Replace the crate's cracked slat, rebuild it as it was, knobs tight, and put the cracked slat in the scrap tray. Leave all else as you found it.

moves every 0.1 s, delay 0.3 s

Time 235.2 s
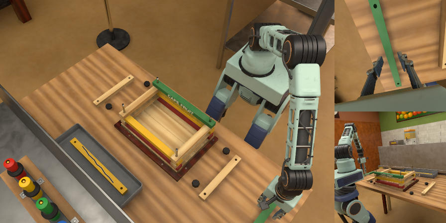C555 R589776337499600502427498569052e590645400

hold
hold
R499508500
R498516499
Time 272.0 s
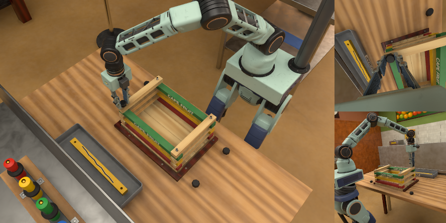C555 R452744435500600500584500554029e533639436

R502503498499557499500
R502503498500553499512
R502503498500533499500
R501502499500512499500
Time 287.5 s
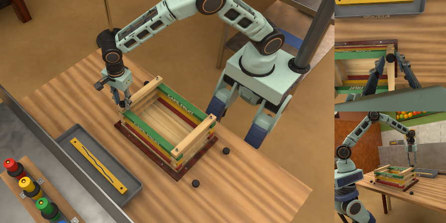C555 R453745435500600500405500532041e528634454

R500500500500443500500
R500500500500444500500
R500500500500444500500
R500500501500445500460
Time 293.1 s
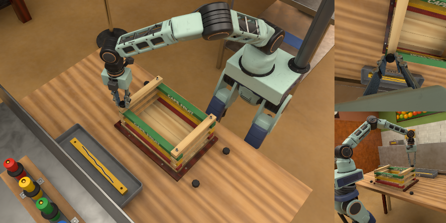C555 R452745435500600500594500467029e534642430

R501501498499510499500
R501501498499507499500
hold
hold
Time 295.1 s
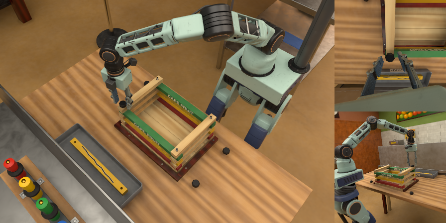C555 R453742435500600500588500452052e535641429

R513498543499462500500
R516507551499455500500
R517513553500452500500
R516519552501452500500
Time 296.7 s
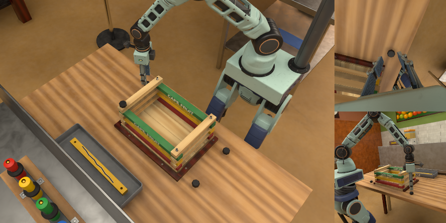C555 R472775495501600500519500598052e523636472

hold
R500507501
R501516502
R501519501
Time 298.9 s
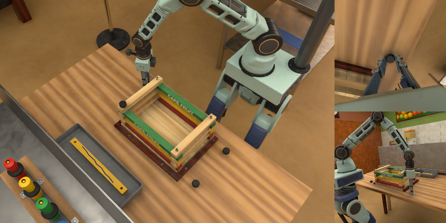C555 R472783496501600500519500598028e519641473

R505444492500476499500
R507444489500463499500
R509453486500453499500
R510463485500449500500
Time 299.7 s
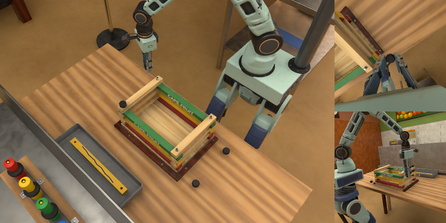C555 R477746488499600500440500580028e544618475

R509490484500447500500
R509492484500447500500
R510494484500447500500
R510498484500448499500
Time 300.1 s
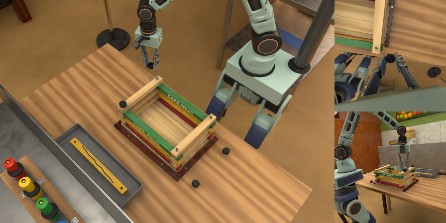C555 R481738481500600500401500513028e551614477

R508502485500450500500
R508506487499456500500
R506509491499468500500
R503510495500481500500
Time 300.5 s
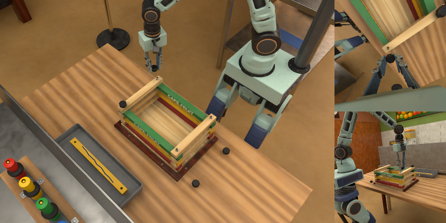C555 R485736475500600500420500439028e555612478

R501506497500491500500
R500502499
hold
hold
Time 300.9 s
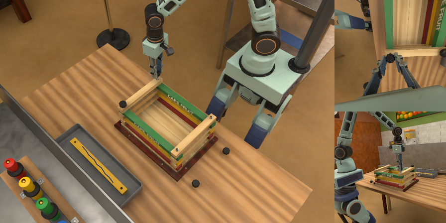C555 R487740471500600499452500412028e554613479

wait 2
R501501500
R501503500
R501505500
R501506500
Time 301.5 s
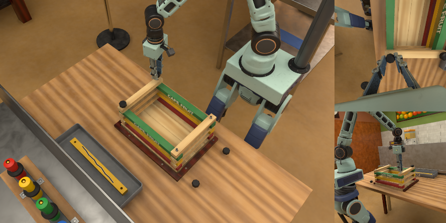C555 R487740471500600499453500412028e554613479

R501506500
R500506500
R500506500
R500505500
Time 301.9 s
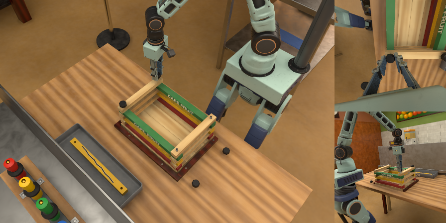C555 R487742471500600499453499412028e552613479

hold
hold
R500501500500523500500
R500501499500546500500
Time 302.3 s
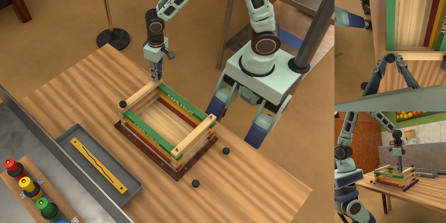C555 R487744471500600499453500412028e551614480

R499501499500556500500
R499501499500557499500
R499501500500557499500
R499501500500556500500
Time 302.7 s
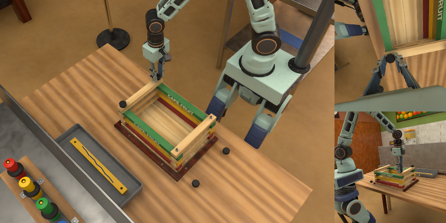C555 R487744471500600500420500440028e551614476

R499501500500556499500
R499502500500557499500
R500502500500557500500
R500502500499556499500
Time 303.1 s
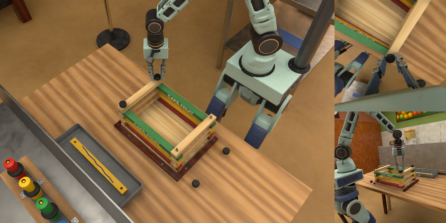C555 R487744471500600500402500519028e551614472

R500502500499556499500
R500502500500557499500e499502484
R500502500500557499500
R501502500499556499500
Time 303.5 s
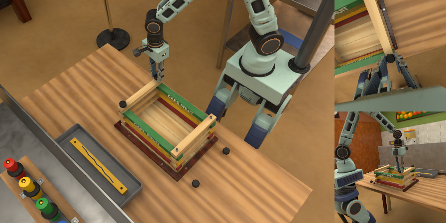C555 R487744471500600500449500586028e551614467

R501502500499556499500
R501502499499557499500
R501502499499557499500
R501502499499556499500
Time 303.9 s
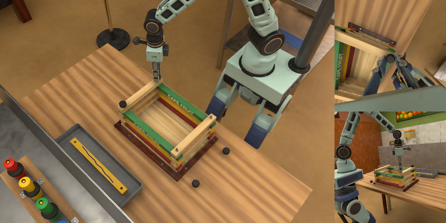C555 R487744472500600500530500596028e551615461

R502502499499557499500
R502502498499557499500
R502502498499556499500
R502502498499556499500
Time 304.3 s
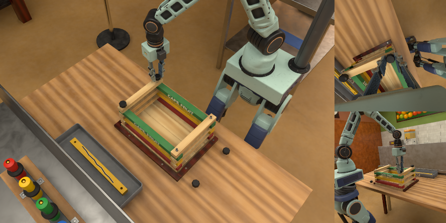C555 R487744472500600500591500541028e551616455

R502502498499556499500
R501502497499552499513
R501502497499533499500e497508484
R501502498
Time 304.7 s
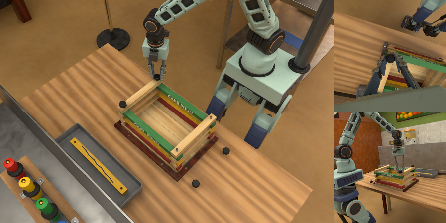C555 R487744472500600500591500459028e551619448

R500500500500502500500
R500500501500496500500
R500500500500476500500
R500500500500455500500
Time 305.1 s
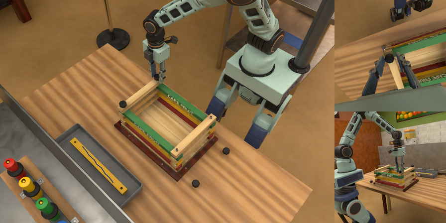C555 R487745471500600500568499427042e551621443

R500499501500444500500
R500499500500443501500
R499500500499443501500
R500500500500443500500
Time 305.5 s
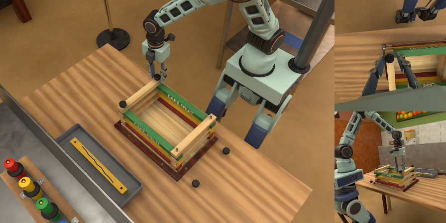C555 R487745471501600500593499464042e551618449

R500500500500443500500
R500500500500443500500
R500499501500442501500
R500499500499442501500
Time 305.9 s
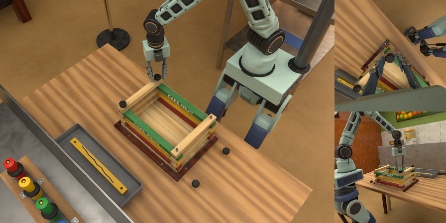C555 R487745471501600500588499547042e551616456

R500500500500443500500
R499500500500443500500
R499500500500443500500
R500499500500442500500
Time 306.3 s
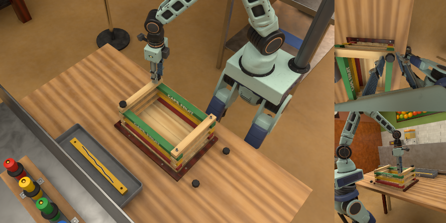C555 R488745471500600499522500598042e551615463

R500500500500443500500
R500500500500443500500
R500500500500443501500
R500499500499442501500
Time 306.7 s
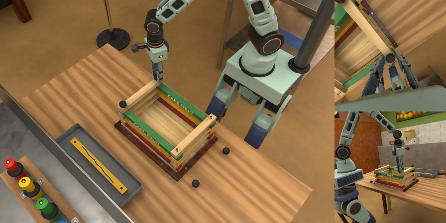C555 R487745471501600500441501581042e551614468

R500500500500443500500
R500500501500443500500
R500500500500443500500
R500500500500446500460
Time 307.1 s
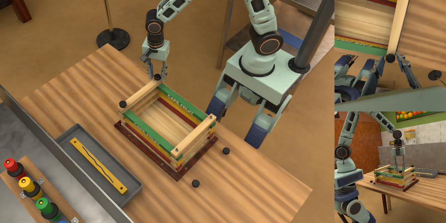C555 R487744471500600499400500508042e551614473

R500500500500466500500
hold
hold
hold
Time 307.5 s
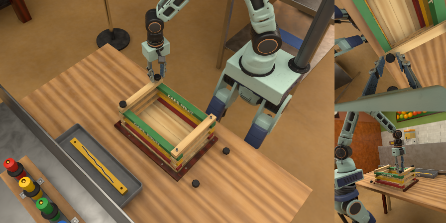C555 R487745471501600500425500434035e551614477

hold
R500500500500504500500
R500500500500524500500
R500500500500545500500
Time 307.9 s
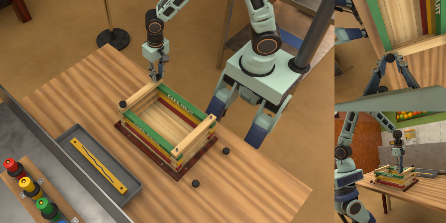C555 R487745471501600500427500432029e551614477

R500500500500555500500
R500500500500557500500
R500500500500557500500
R500500500500557500500
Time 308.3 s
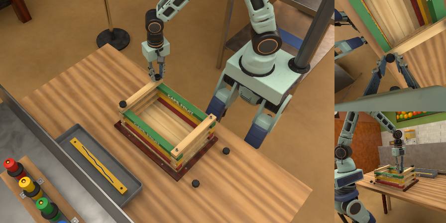C555 R487745471501600500405500470029e551614474

R500500500500557499500
R500500499500557499500
R501500499500558499500
R501500499500558500500
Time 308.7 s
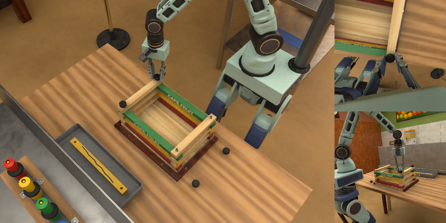C555 R487745471500600500415500552029e551614469

R501500499500558499500
R501500499500557499500
R501500499500557499500
R501500499500558500500
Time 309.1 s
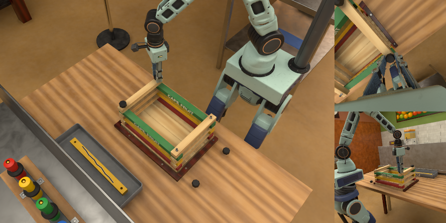C555 R487745471500600500484500599029e551615464

R501500499500557500500
R501500498500557499500
R501500498499557499500
R501500498500557499500e499506481
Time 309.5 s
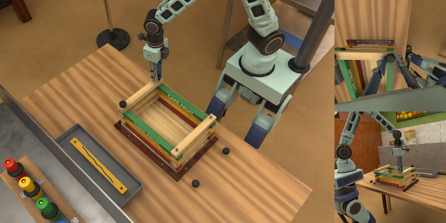C555 R487745472500600500564500577029e551616459

R501501498500557499500
R501501498500558499500
R501501498500557499500
R501501498500554499500
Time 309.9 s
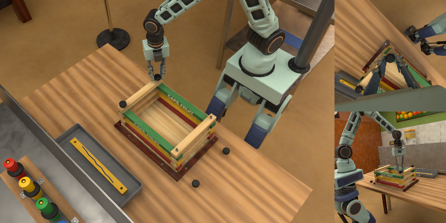C555 R487745472500600500600500502029e551618451

R501501498500533499500
R501500498500512500500
hold
hold
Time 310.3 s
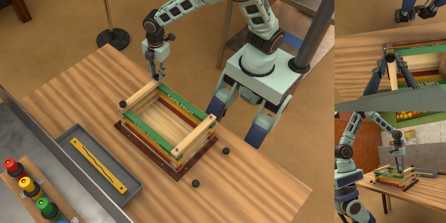C555 R487745472500600500571500430029e550620444

R500500500500500500500
hold
hold
hold
R500500499500499500512
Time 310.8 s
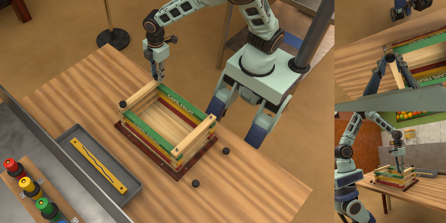C555 R487745472500600500568500426029e551620444

hold
R500499500500500500500
hold
R500500500500498500500
R501501500500480500500
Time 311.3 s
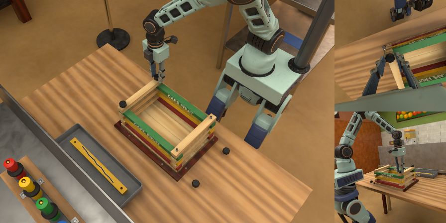C555 R487745471500600500568500427041e551620444

R501501499500458500500
R500500499499446500500
R500499500499443500500
R500499501500442500500
